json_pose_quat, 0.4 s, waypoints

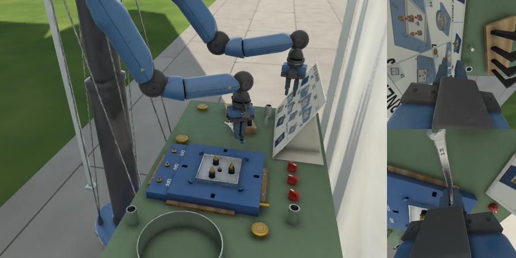R 458 39 91, 0 -1 -100, 78 62 -1, 12. L 601 305 184, 0 0 -100, -100 1 0, 21. Base. Camera 736 -1004 768, -35 78 -52, 91 40 -1
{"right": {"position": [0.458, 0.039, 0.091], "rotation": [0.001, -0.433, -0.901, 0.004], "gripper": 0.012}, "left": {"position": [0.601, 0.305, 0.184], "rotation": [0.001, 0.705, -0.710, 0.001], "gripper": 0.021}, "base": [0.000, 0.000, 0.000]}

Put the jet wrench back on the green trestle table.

{"right": {"position": [0.466, 0.080, 0.067], "rotation": [-0.001, -0.081, -0.997, -0.001], "gripper": 0.000}}
